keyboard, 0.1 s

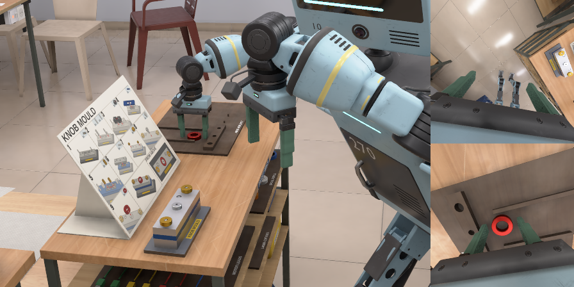R -114 898 2024, 0 100 -1, -96 0 27, 62. L 68 555 1174, -1 100 0, -43 0 90, 110. Base. Camera 920, -2 42 91, 100 5 0

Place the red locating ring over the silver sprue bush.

R> x40
